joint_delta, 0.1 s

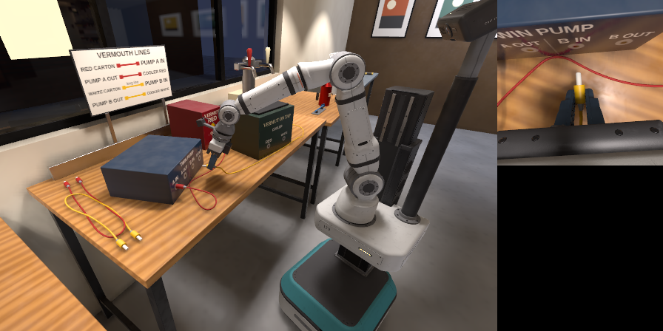R joints 45 15 102 -3 42 8, 457 -405 63, 23 -27 -93, -78 -63 -1, 14. Torso joints 310. Base. Camera 866 286 507, -57 -66 -49, -76 65 0

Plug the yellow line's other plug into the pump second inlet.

R502518483501495498486 B500500500
